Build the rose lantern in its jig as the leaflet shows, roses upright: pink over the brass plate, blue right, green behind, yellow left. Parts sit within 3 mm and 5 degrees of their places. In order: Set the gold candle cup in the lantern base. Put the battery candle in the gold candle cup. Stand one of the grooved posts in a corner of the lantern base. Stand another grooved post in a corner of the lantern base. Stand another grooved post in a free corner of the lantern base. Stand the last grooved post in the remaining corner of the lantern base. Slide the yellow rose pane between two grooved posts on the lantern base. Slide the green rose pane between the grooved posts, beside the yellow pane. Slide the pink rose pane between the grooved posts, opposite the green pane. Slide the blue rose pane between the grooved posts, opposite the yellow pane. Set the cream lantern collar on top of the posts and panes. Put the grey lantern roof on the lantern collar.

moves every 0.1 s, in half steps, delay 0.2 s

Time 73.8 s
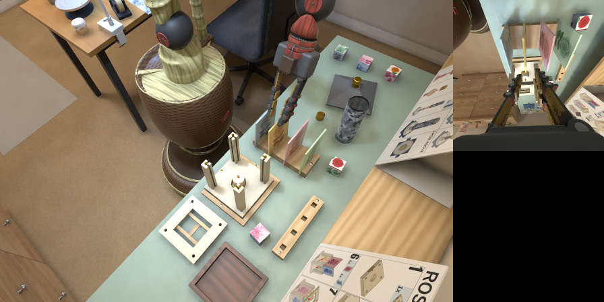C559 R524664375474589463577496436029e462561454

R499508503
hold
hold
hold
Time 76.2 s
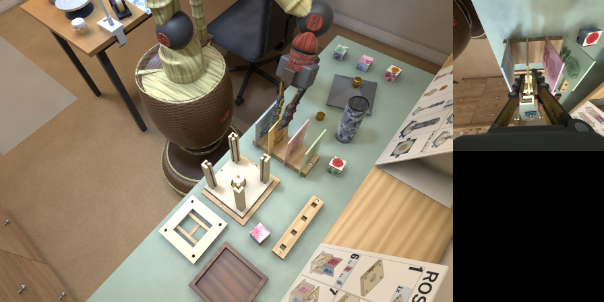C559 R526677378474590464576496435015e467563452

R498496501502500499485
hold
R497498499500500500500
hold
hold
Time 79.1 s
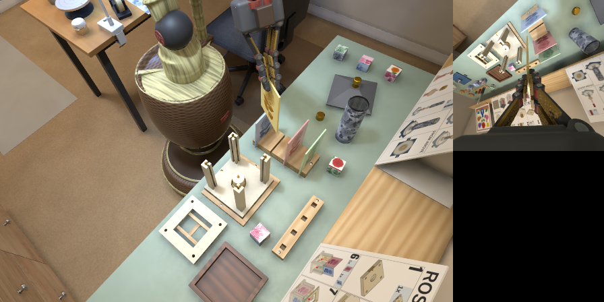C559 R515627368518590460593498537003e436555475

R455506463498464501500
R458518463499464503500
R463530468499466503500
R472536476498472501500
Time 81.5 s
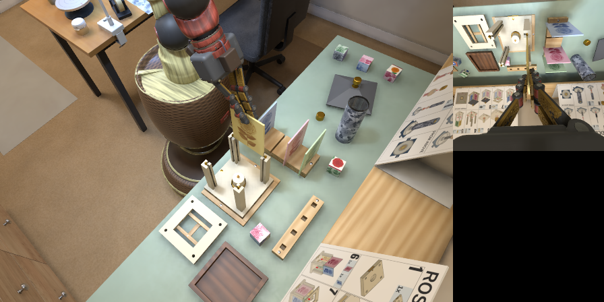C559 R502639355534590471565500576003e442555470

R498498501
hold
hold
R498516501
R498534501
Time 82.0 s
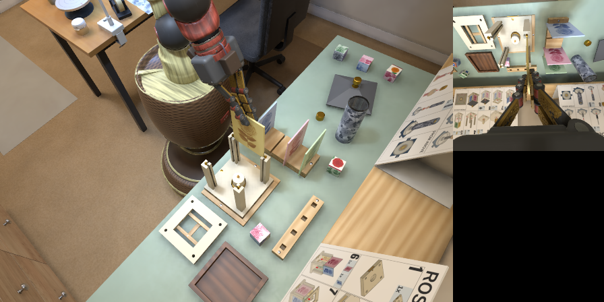C559 R502641355534590471565500576003e442556470

R498550501
R498554501
R498554501
R497554504
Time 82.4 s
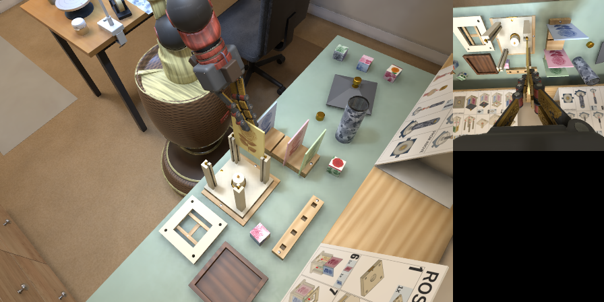C559 R502649355534590471565500576003e443556467

R499554503
R498556501
R498554501
R496552502
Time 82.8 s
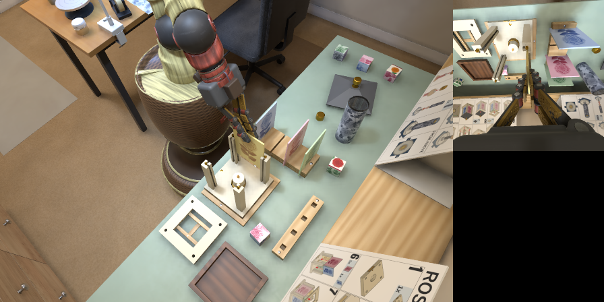C559 R502662355534590471565500576003e444558463

R498540501500498500500
R499530503
R499514503500500500500
hold
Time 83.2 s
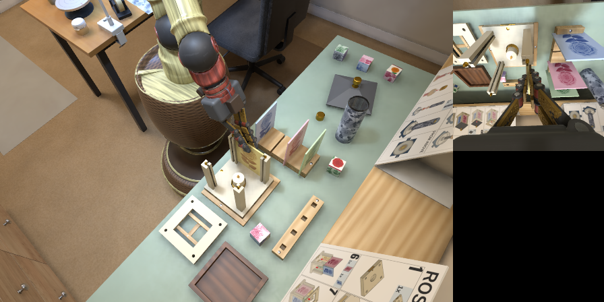C559 R502673355534590472564500576003e446559459

hold
R498498501500500500520
hold
hold
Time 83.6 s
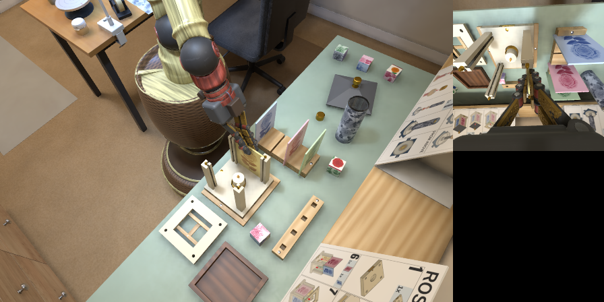C559 R502674355534590471565500576003e446559459

hold
hold
hold
hold
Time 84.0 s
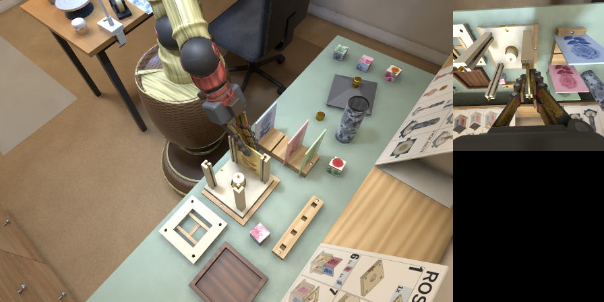C559 R502674355534590472565500576015e446559459

hold
hold
hold
R499474503
R499450503500502500500
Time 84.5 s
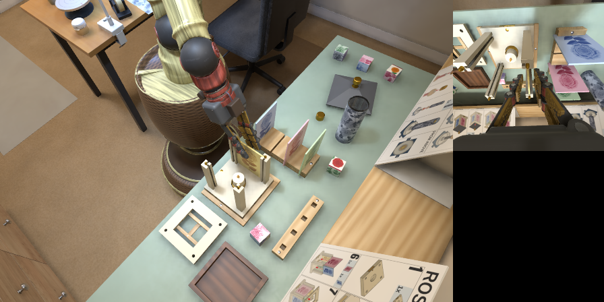C559 R502674355534590471565500576026e446559459

R503438501499516498500
R510444502500528500500
R520452503500534500500
R531460504500536500500
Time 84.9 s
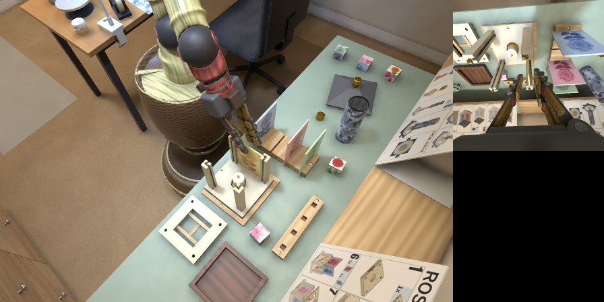C559 R503665355532589469570500571026e444557464

R539470504498538501500
R540476504498538501500
R543484504500538500500
R543490504500536500500
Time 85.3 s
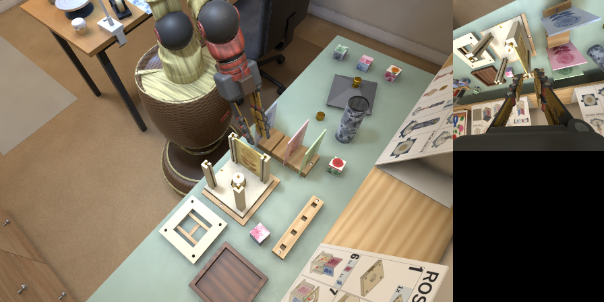C559 R509658355523590462585501553026e444556465

R541494505499536498500
R541496505499538498500
R540496504499538498500
R540500504500536500500
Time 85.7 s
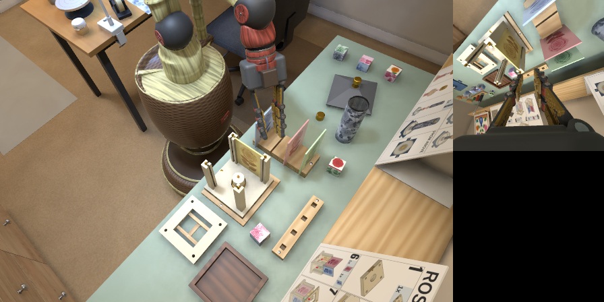C559 R518656356511590457596502527026e448557461

R541502505500536500500
R541504505499538498500
R541504505499538498500
R541506505500536500500
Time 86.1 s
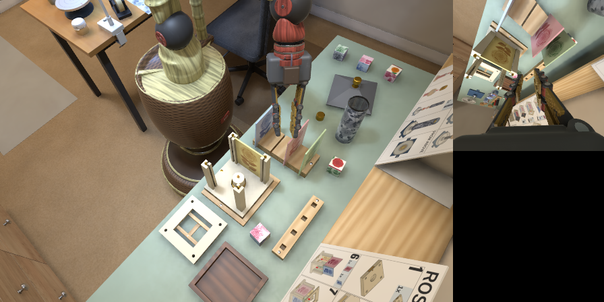C559 R527656357498589455600502500026e456558455

R541510505500536500500
R540512504500536500500
R540514504500536500500
R539520504500536500500
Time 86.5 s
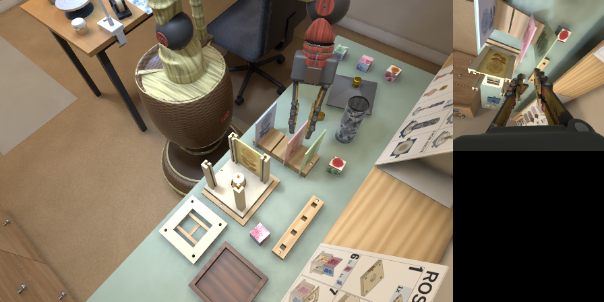C559 R537658358485589457596502472026e468561448

R536526504500536500500
R530528505500532500500
R518528504500524500500
R505524502500516500500
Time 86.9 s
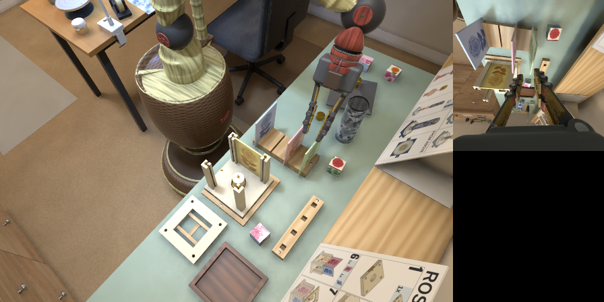C559 R546663359473589463584503447026e482567440

R498514501499508498500
R497502499
hold
hold
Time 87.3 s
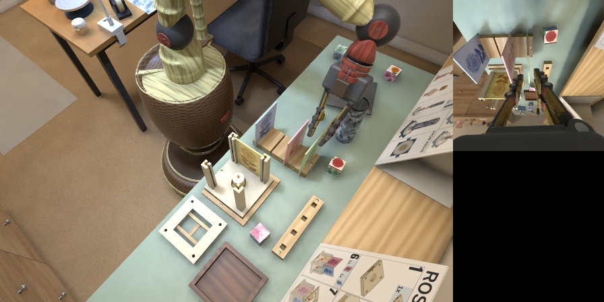C559 R549669360468589467576503436026e488571437

hold
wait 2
R496496497
hold
R497498499
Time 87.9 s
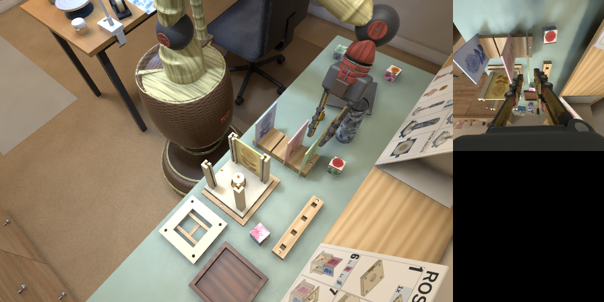C559 R549669360469589467577503436026e488571437

hold
hold
R496516502503500501489
R496534502
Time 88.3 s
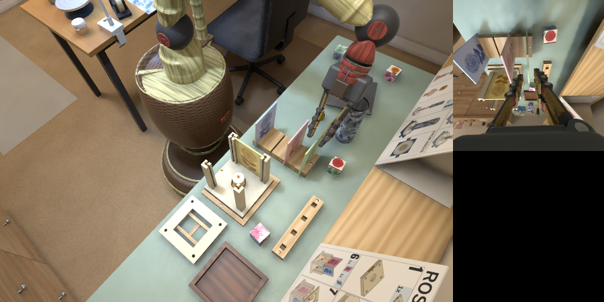C559 R549669359469589467577503436026e488571437

R497542499
R497534499
R496518500
hold
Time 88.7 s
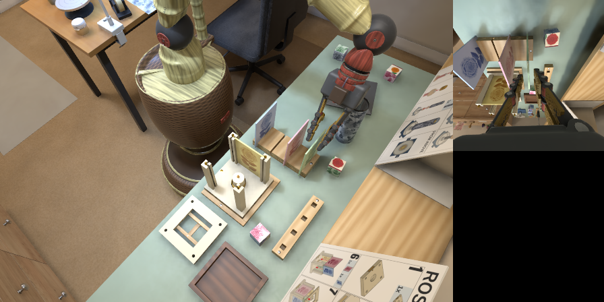C559 R549676359468589468576504436021e490573435

R498496501
R498498501
hold
hold
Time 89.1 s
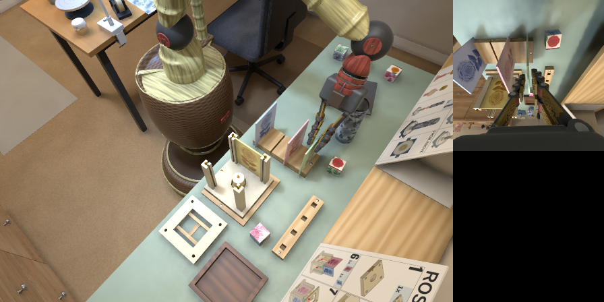C559 R549677359468589468577504436015e490573435

hold
R497496499500500500485
hold
hold
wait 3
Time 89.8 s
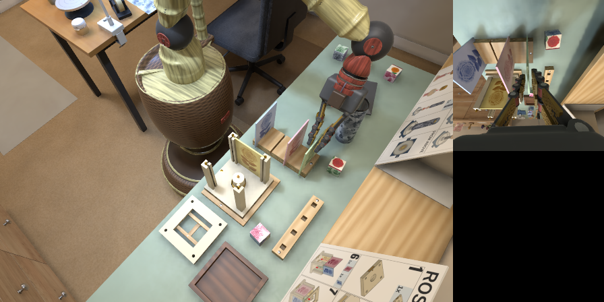C559 R549678359468589468577504436012e490573435

hold
hold
R498484501
R496462502
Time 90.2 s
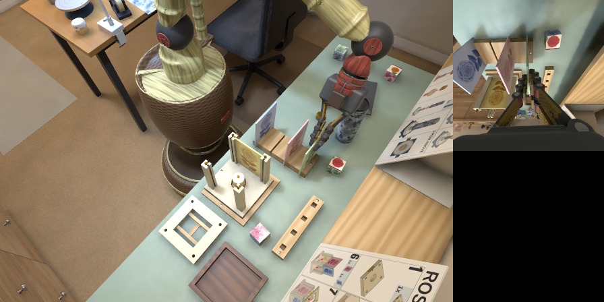C559 R549678359468589468577504436003e490573435

R496434500
R492412498
R484402491499500498500
R469400485
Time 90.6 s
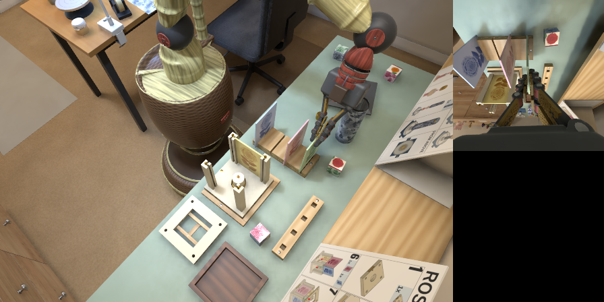C559 R548670359468589468577504436003e488571436

R454406477
R440416468
R428430463499500498500
R419442459
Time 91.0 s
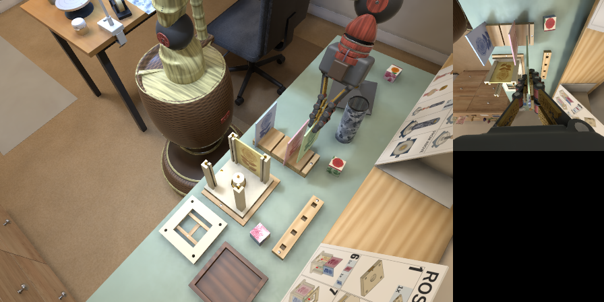C559 R543650356470589467577503436003e480565439

R413454455
R409466453498502501500
R409476453
R411484456497500499500
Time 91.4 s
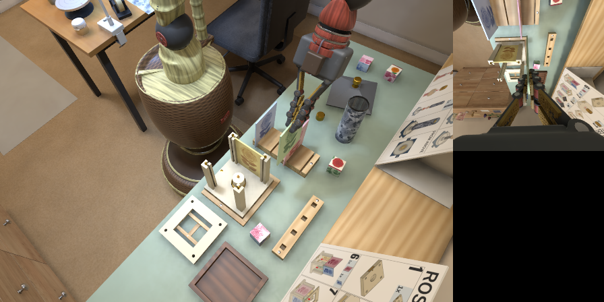C559 R526638347471590467577501436003e470561441

R427494464
R448504475
R473510487
hold
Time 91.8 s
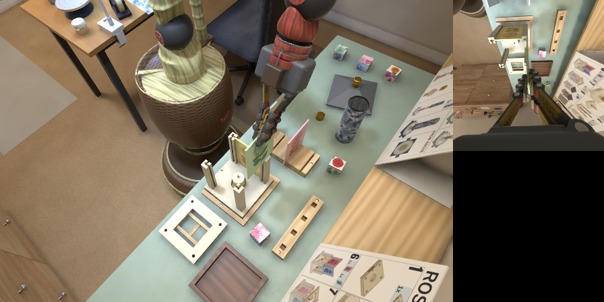C559 R507635337472590466577500436003e462559442

hold
hold
R497496504
hold
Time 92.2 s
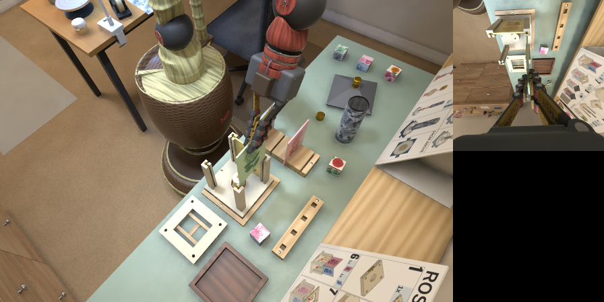C559 R505636335471590466577500436003e462559442

hold
R499496503
hold
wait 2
R497500504
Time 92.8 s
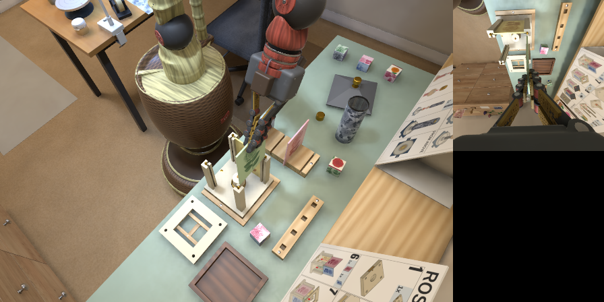C559 R505636336471590466577500436003e462559442

R498504501
R497506499
R497508499
R498508501
R499508503
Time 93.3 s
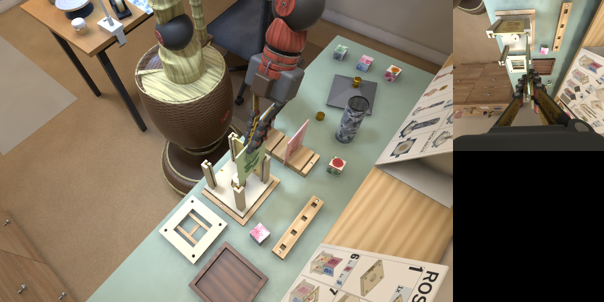C559 R505637336471590466577500436003e462559442

R499508503
R499508503
hold
hold
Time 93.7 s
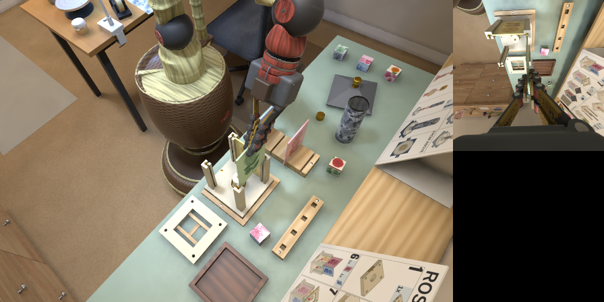C559 R505640335471590466577500436003e462560441

hold
R496514502
R498534501
R498550501
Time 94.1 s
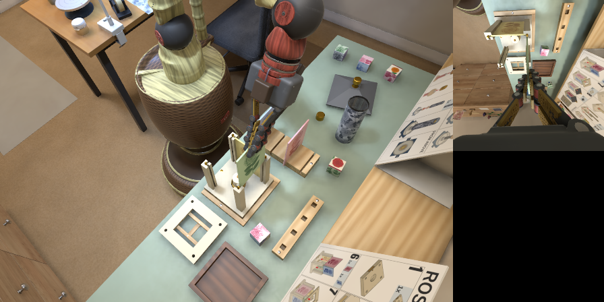C559 R505641336471590466577500436003e462560441

R499554503
R499554503
R499554503
R499554503
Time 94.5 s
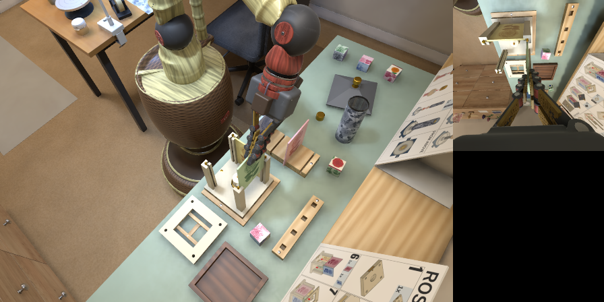C559 R505651335471589466577501436003e464561440

R497556504
R497554504
R499550503
R499542503
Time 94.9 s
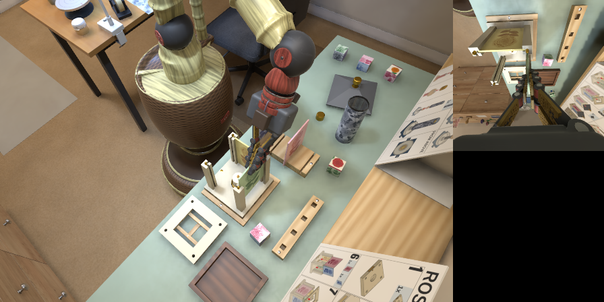C559 R505664336471589466577501436003e466564437

R499530503
R499514503
hold
hold
